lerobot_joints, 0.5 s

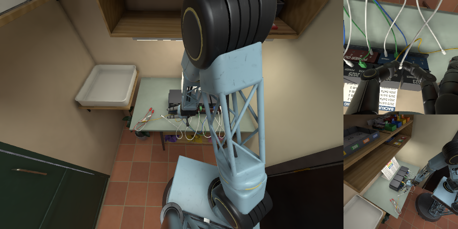R joints -48 31 -13 138 21 -16 -93, 542 276 127, 49 10 -87, -31 95 -7, 4, tips 0 -15 175, 30 125 157, 0 13 177, -30 124 158. Torso joints 601. Base. Camera 8 224 899, 53 16 -83, 28 -96 0
{"j1.pos": -47.7, "j2.pos": 31.1, "j3.pos": -13.4, "j4.pos": 137.8, "j5.pos": 21.2, "j6.pos": -16.3, "j7.pos": -93.1, "grip.pos": 3, "thumb_x.pos": 0.0, "thumb_y.pos": -14.7, "thumb_z.pos": 175.0, "index_x.pos": 30.3, "index_y.pos": 124.6, "index_z.pos": 157.1, "middle_x.pos": 0.0, "middle_y.pos": 13.1, "middle_z.pos": 177.1, "ring_x.pos": -30.3, "ring_y.pos": 124.0, "ring_z.pos": 157.6, "t1.pos": 600.8, "forward.pos": 0.0, "left.pos": 0.0, "turn_left.pos": 0.0}

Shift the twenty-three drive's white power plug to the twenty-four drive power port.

{"j1.pos": -31.9, "j2.pos": 32.5, "j3.pos": -5.9, "j4.pos": 141.8, "j5.pos": 9.8, "j6.pos": -28.4, "j7.pos": -90.4, "grip.pos": 0, "thumb_x.pos": 0.0, "thumb_y.pos": 14.2, "thumb_z.pos": 159.1, "index_x.pos": 30.3, "index_y.pos": 126.6, "index_z.pos": 155.6, "middle_x.pos": 0.0, "middle_y.pos": -29.6, "middle_z.pos": 149.1, "ring_x.pos": -30.3, "ring_y.pos": 127.9, "ring_z.pos": 153.6, "t1.pos": 601.0, "forward.pos": -0.1, "left.pos": 0.0, "turn_left.pos": 0.0}
